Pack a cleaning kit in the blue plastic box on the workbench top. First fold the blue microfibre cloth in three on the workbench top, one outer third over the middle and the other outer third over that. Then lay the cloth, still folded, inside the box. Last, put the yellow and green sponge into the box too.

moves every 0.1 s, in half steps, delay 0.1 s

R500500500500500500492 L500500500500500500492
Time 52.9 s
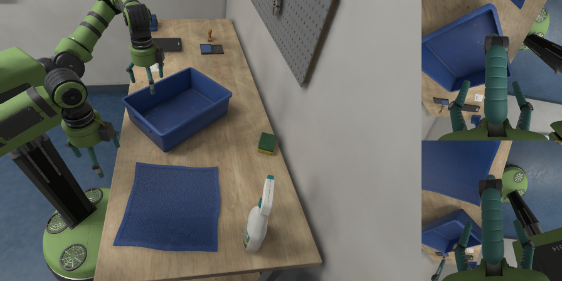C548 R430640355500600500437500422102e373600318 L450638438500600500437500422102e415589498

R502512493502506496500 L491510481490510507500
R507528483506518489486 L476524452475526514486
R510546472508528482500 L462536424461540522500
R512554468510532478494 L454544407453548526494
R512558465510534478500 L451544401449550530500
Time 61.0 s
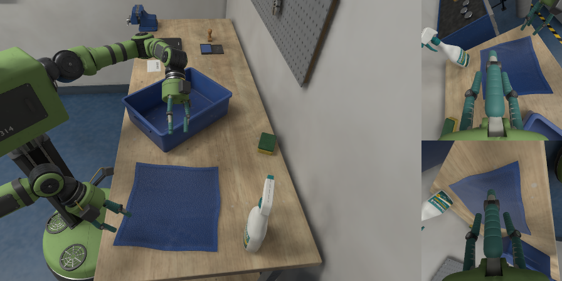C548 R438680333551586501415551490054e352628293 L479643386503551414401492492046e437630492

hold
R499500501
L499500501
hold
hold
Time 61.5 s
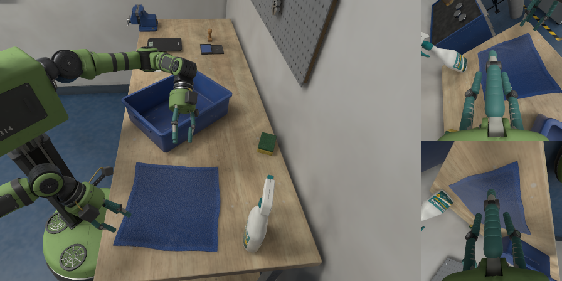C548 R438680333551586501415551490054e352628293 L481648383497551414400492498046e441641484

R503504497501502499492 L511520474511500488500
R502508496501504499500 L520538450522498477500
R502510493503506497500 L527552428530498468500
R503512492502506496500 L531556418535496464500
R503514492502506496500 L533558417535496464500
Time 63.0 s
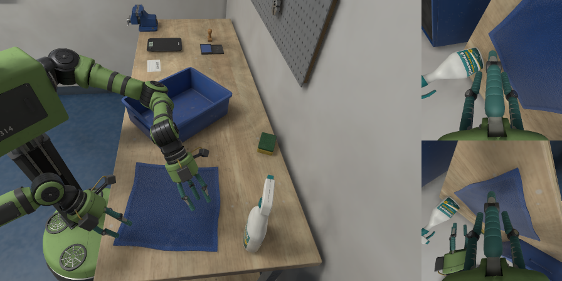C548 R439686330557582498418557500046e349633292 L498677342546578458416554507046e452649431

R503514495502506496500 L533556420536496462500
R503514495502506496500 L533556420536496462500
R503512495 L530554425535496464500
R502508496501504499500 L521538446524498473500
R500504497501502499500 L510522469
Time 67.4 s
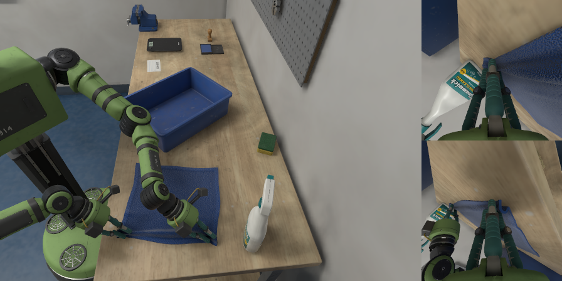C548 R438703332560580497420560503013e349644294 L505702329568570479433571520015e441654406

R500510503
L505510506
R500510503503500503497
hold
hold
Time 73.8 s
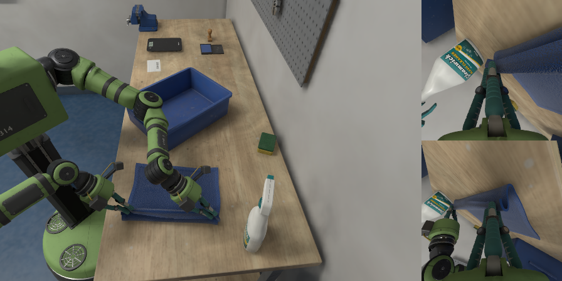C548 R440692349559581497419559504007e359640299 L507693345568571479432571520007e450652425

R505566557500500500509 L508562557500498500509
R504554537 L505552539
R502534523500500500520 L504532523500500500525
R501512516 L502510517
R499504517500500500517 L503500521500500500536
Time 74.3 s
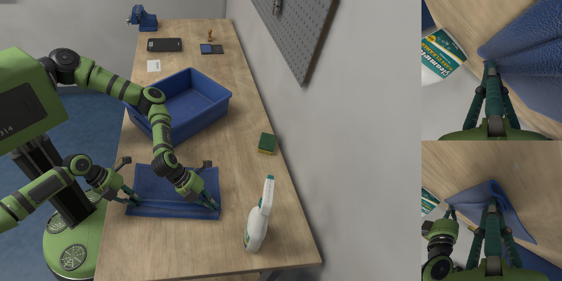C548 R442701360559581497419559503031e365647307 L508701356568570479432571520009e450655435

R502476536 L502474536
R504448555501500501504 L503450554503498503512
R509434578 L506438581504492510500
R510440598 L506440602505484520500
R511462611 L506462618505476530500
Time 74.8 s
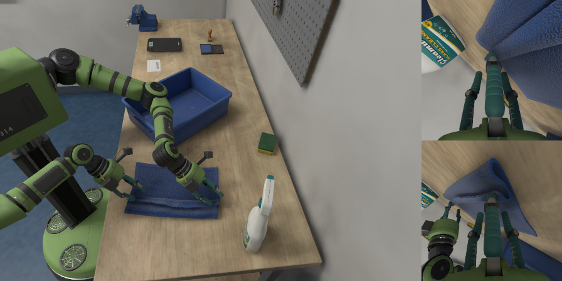C548 R442695367559581497419559504045e370645311 L509695364567571480431570519046e451653443

R515482616501498501500 L507482625507470537500e507462558
R519494617e554494596 L507494628508468539500e504466555
R518498613 L506500624508468539500e502470547
R511498584 L502498589505476530500e500478533
L500498551
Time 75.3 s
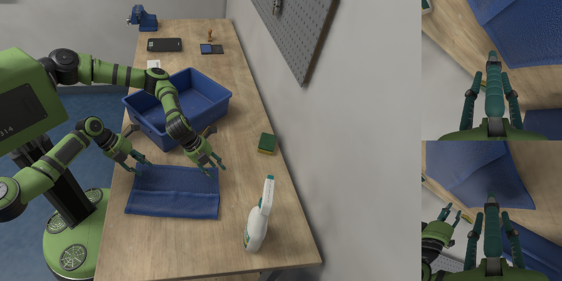C548 R445691392558581498419558503045e382643331 L510691390550587496414550506046e452645456

hold
hold
hold
hold
hold
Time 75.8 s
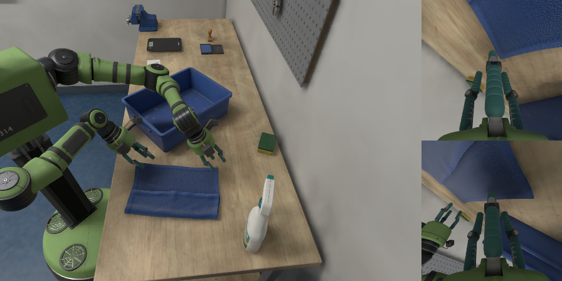C548 R446691395558581498419558503045e383643333 L510690394545589499411545503046e452644457

R484516506499502499500 L499518499500502500500
R471532510 L499536496499504499500
R470550508 L497554494
R481554506 L500558497
R493550501499502501500 L500552500500502500500
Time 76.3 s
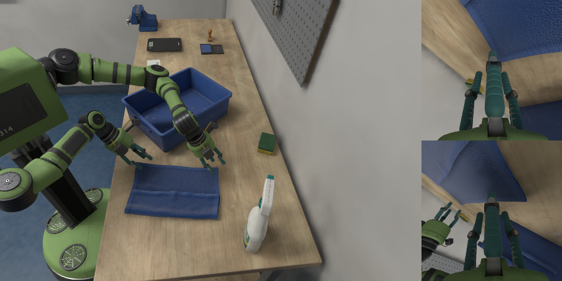C548 R442694397559581497419559504045e383645334 L510695394545589498411545504046e452646457

R497540500 L500540500
R500526500 L500526500
hold
R497508497 L497508497
R496508493501500501491 L496508493501500501490
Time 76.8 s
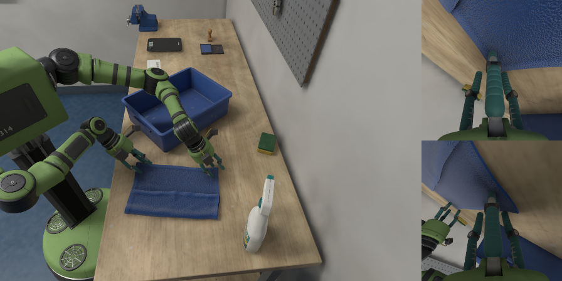C548 R442701397559581496419559504045e382648335 L510701394546589497411546505046e451648457

R494510487 L493510490
R492510485501500501481 L492510488503500500482
R494510484 L492510485
R495510486500500500490 L494510487501500499489
R495512483 L494512484500500500500
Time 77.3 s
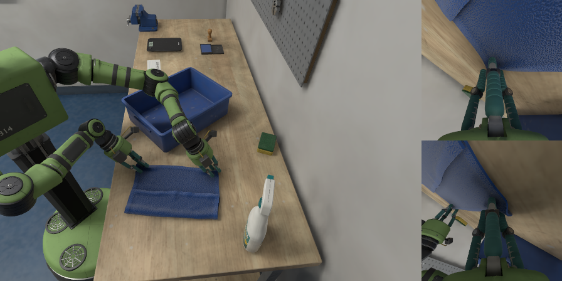C548 R440702395559581497419559504026e381649332 L509702392546589498411546505025e451649455

R495512486 L495510488
R496510487 L496510490
hold
hold
R499510493500500503492 L499508496501500501492
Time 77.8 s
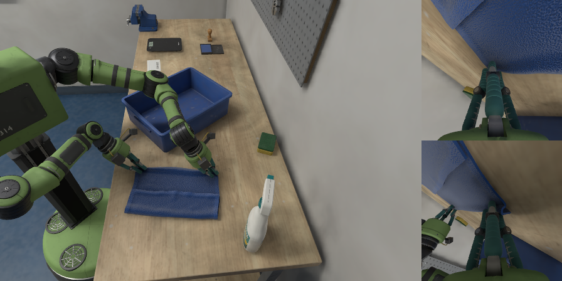C548 R440702393560580497420560504015e380649330 L508703390546589498412546505014e451650454

hold
hold
R502508496500500503497
L500510497
hold
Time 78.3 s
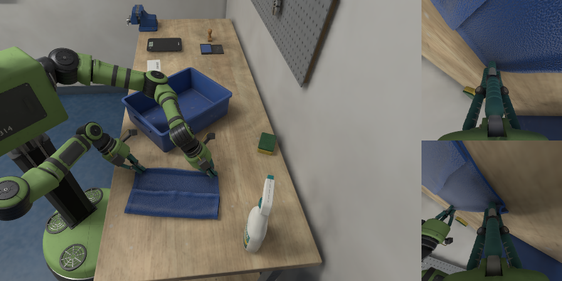C548 R439703393559580497420559504006e380649330 L508703390546589498412546505007e451650454

R500508497
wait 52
R502474485 L502476485
R504444469 L503444468
R504420445 L505420442
R503420425 L503416425
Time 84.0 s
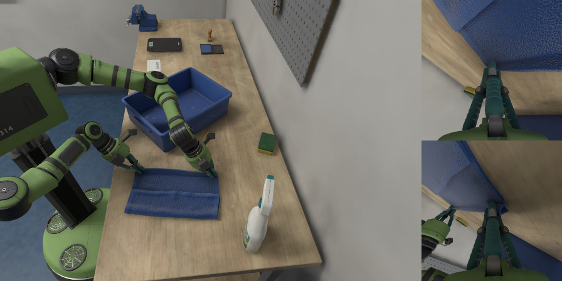C548 R440700391559581497419559504005e380647328 L508700388546589498411546505007e452649452

R499440409 L499436406
R501464397 L500462395500500500500
R503496393 L502498388
R503524393 L503528393
R501556411 L502558409
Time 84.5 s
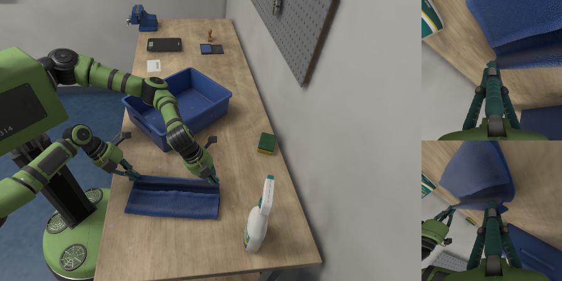C548 R440689372559581497419559504005e371640311 L508689368545589498411545505007e453645430

R499576431500500500510 L501574429499500499508
R501564456 L500564455
R501540475499500499524 L501540475499500499521
R501512483 L501514483
R498496483499500501519 L499494484500500500520
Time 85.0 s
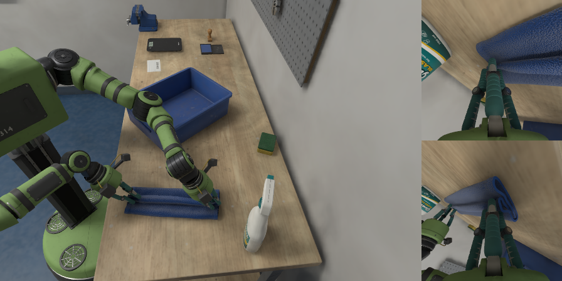C548 R441700360559581497419559504032e365645306 L509700356546589498411546505032e449648419

R493458471 L497458476
R485422462500500503521 L493426471500500503534
R465406458500500500500 L482422483500502508500
R438412458500500500524 L470444505501502516540e512470511
R409434458 L454472530500500524523
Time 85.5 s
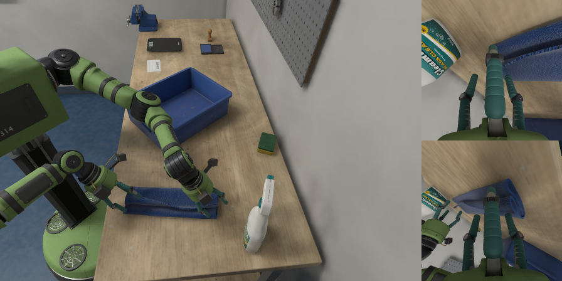C548 R439691355558581497419558504062e362639302 L508692352544590498411545505076e449644415

R396450459 L448488541501500528500
R418470469 L460496533502500523500
R450484480 L475498520
hold
L499502501500500503500
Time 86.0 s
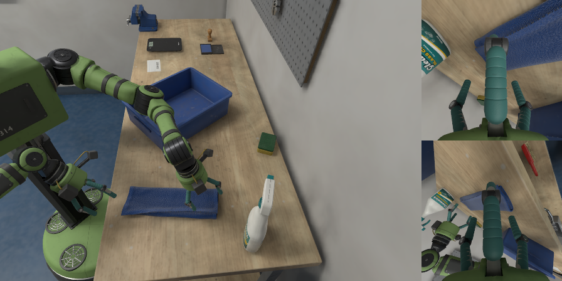C548 R422681348559581497419559504080e349633292 L500688358531595498405531506099e452643421

L501502501
hold
L499512501
L497536505500496500500
L498558510500492500500
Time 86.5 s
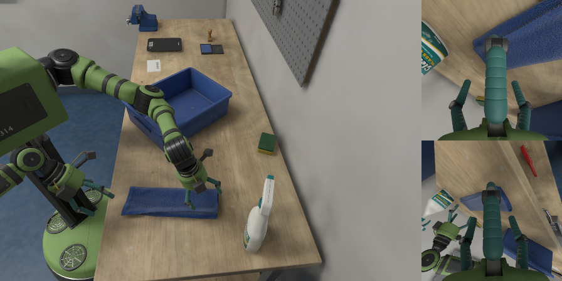C548 R422681347558581497419558504080e349633292 L499689358530595498405530505099e452644422

L498572513500490500500
L499570511499492499500
L498562507499494499500
L498546504
hold
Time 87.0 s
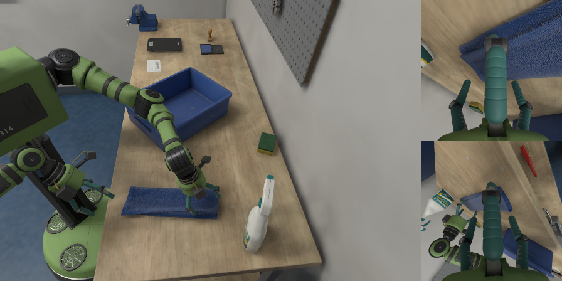C548 R422681347558581497419558504080e349633292 L499701360530595500405530501099e450649423

L497510500
L494502500
L490498501500500500488
L487496501
L484494501500500500474
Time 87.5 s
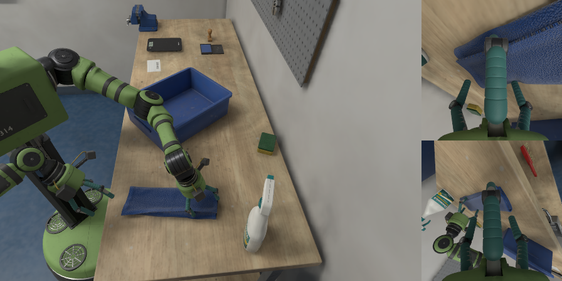C548 R422681348558581497419558504080e349633292 L498703360531595499405531500097e450650423

L486498502
L487500501503500500477
L487504501
L487504501503500500478
L486508499500500500500
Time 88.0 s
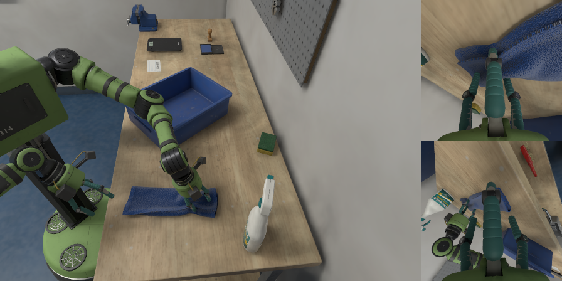C548 R422681348558581497419558504080e349633292 L495701360531595500405531500053e450650424

L489508502500500500490
L491508502500500500490
L494508503501500501490
L497508500501500501492
hold
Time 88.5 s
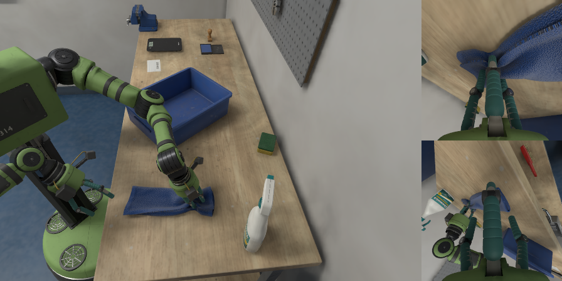C548 R422681348558581497419558504080e349633292 L494702360531595500405531500027e450651425

L500508500500500500490
L500508500500502500490
L501508501500500500490
hold
L501506501501500501500
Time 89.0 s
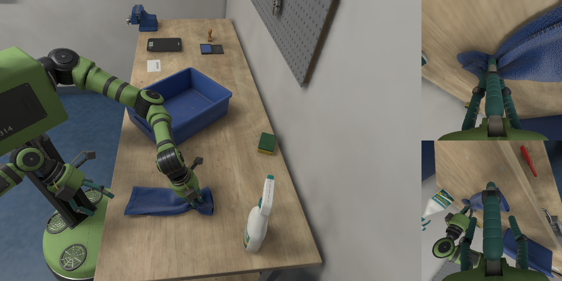C548 R422681348558581497419558504080e349633292 L493702360531595499405531500017e450651425

hold
L501506501501500501491
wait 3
R503498500 L501504501
R503488500e500488500 L501494501e501484501
R503472500e500472500 L501480501e501470501
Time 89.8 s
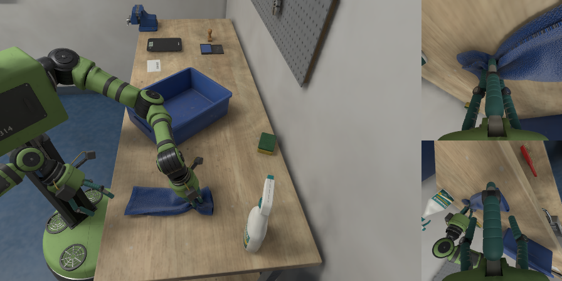C548 R422681348558581497419558504080e349633292 L493702360530595500405530499016e450651425

R500456500e500456500 L501460501e501452501
R500440500e500442500 L500442500e501442501
R499430501e500436500 L500428500e503436500
R500432500e500436500 L500430500e501438499
R500438500e500440500 L500436500e500440500
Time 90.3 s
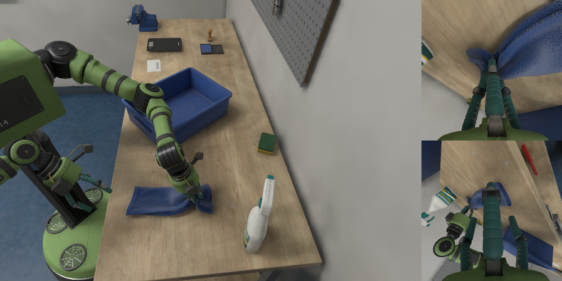C548 R422672348558581497419558504080e349625292 L493694360530595500405530500016e450643425

R500440500e500440500 L500440500e500440500
R500442500e500442500 L500442500e500442500
R500444500e500444500 L500444500e500444500
R500446500e500446500 L500444500e500446500
R500446500e500446500 L500446500e500446500
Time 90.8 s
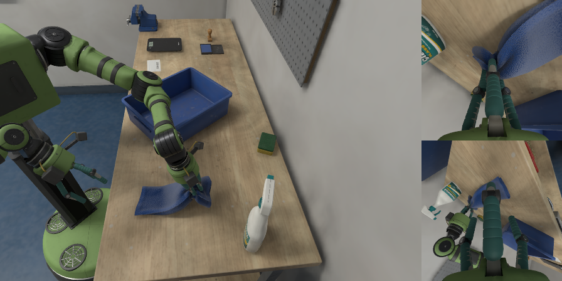C548 R422660348558581497419558504080e349613292 L493682360530595500405530500016e451631425

R500448500e500446500 L500446500e500446500
R500448500e500446500 L500448500e500446500
R500452500e500448500 L500450500e500448500
R500458500e500454500 L500458500e497452500
Re499468501 L500472500e497464500
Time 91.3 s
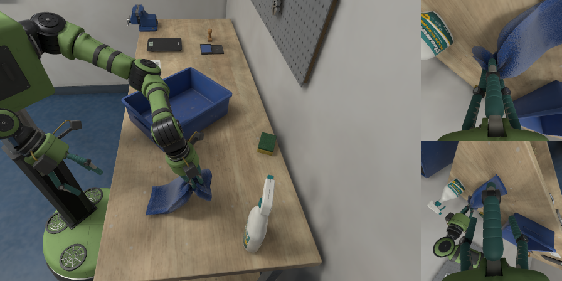C548 R422649348558581497419558504080e349602292 L493671360530595500405530500016e451620425

hold
hold
R500498500
hold
hold
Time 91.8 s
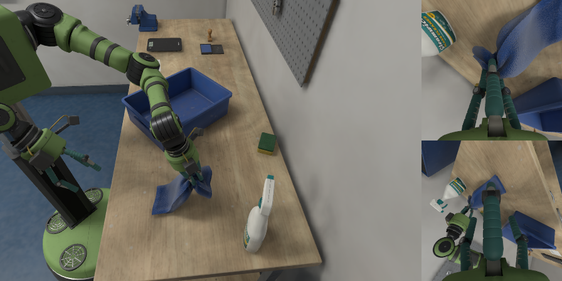C548 R422646348558581497419558504080e349598292 L493668360530595500405530500016e450616425

hold
L472462501
L447426504499500499500
L435390515497492497500
L440374529496484498500
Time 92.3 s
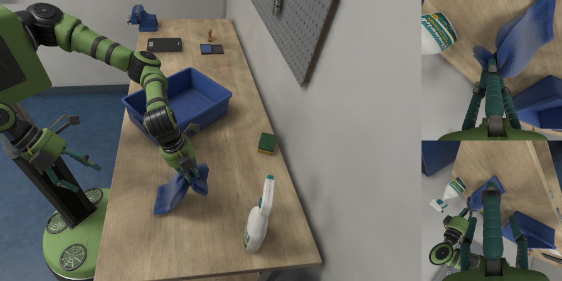C548 R422646348558581497419558504080e349598292 L489661360531595499405531499016e451615427

L454364541494476500500e521448532
L462364550493472501500e525424540
L471368564493470501500e525406555
L475376577493468501500e520400568
L481390598492464500500e511422581
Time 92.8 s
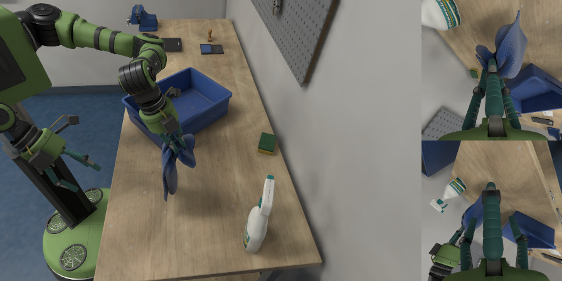C548 R422646348558581497419558504080e349598292 L480636369532595500406531484016e455604435

L487404614492462500500e503440594
L495422629490460498500
L501438636492460497500
L501450642492460497500
L495458644492462497500
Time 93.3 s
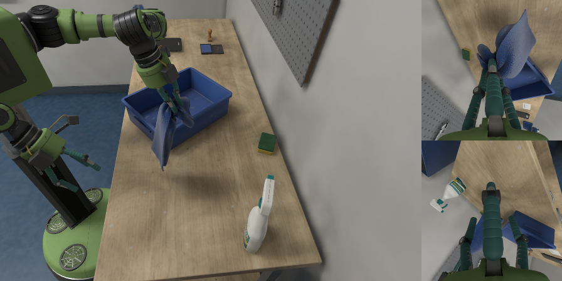C548 R422646348558581497419558504080e349599292 L478619392533594501414531460015e456593453

L486468647493466498500
L478476649495470497500
L469486648496474498500
L464492645496476498500e415478638
L460496644496476498500
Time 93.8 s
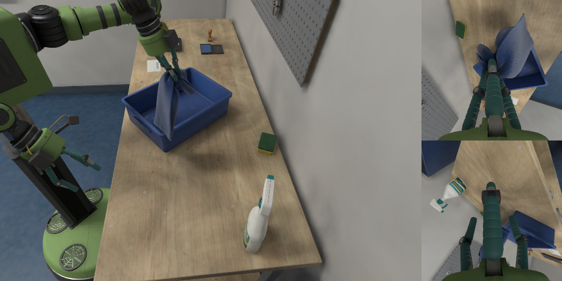C548 R422646348558581497419558504080e349599292 L474613423535593504425531441015e444590483

L457498644496476498500
L457498644496476498500
L457498635496478498500
L468500599
L483500556499490499500
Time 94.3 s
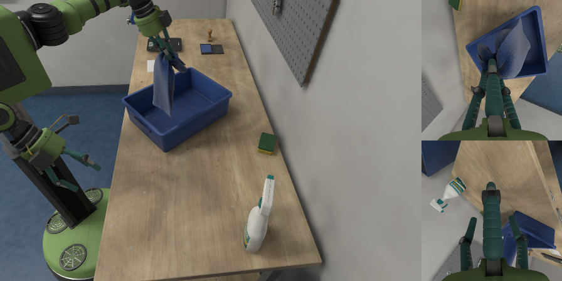C548 R422646348558581497419558504080e349598292 L467613448536593506434530431015e424585503

L493500519
hold
hold
hold
L499500501497496500500
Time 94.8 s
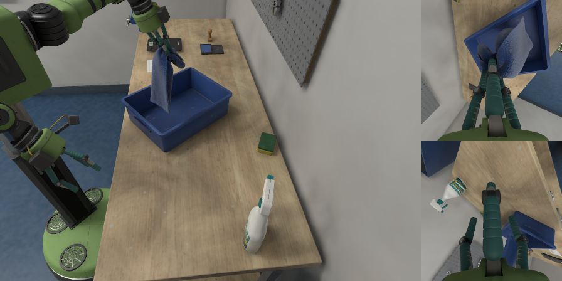C548 R422646347558581497419558504080e349598292 L466613453536593507435530430015e416584508

hold
hold
hold
hold
hold
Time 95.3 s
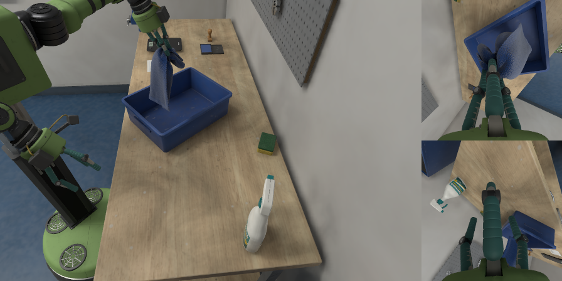C548 R422646348558581497419558504080e349598292 L465613453536593506436530429015e415584508

hold
hold
hold
hold
hold
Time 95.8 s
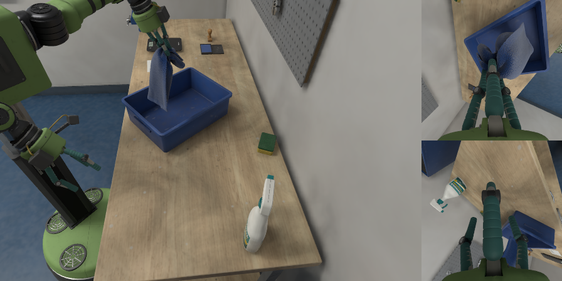C548 R422646348558581497419558504080e349598292 L465613453536593506436530429015e415584508

hold
hold
hold
hold
hold
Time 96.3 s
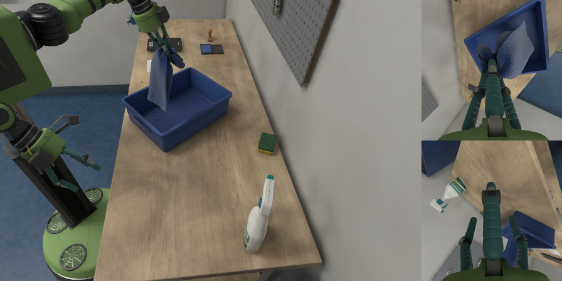C548 R422646348558581497419558504080e349598292 L465613453536593506436530429015e415584508

hold
hold
hold
hold
hold
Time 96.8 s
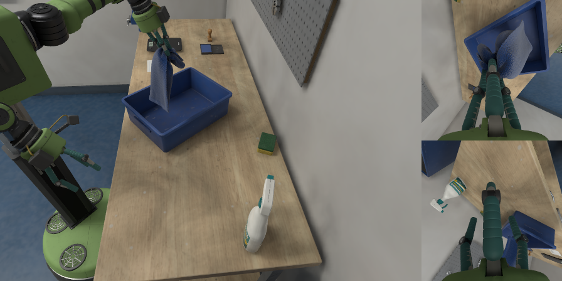C548 R422646348558581497419558504080e349598292 L465613453536593506436530429015e415584508

hold
hold
hold
hold
hold
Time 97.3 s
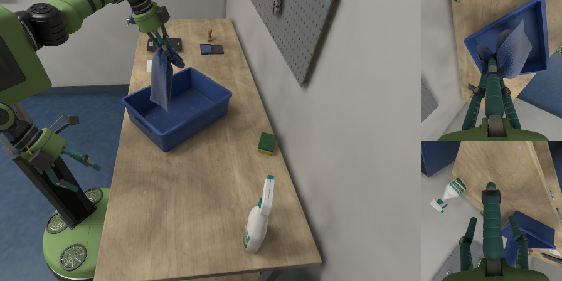C548 R422646348558581497419558504080e349598292 L465613453536593506436530429015e415584508

hold
hold
hold
hold
L499540499
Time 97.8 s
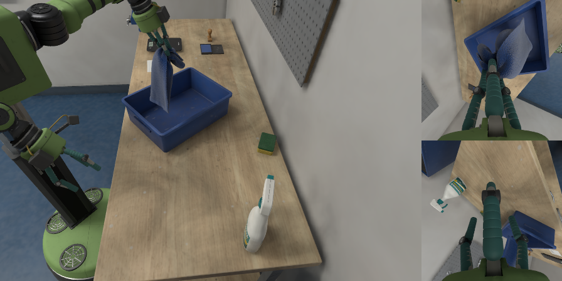C548 R422646348558581497419558504080e349598292 L465613453536593506436530429015e415584508

L496580496501496501500
L495616494
L493628493e487500506
L490632492500498503500
L490632492
